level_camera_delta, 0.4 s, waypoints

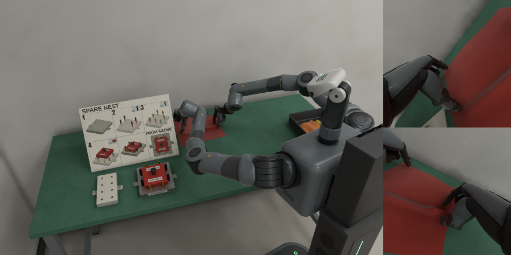R 88 943 1362, -25 97 -7, -19 2 98, 17, tips 16 24 123, 26 71 125, 6 44 75, -13 40 66. L -117 937 1361, -28 96 6, 19 12 -97, 67, tips 18 9 122, 29 -105 124, 6 -44 75, -13 -40 67. Base. Camera 1778, -3 58 82, 100 6 0

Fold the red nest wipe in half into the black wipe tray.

R500502502500500500499t500501500i500498500m500500500r500500500 L499500501501500500499t500499500i500500500m500500500r500500500
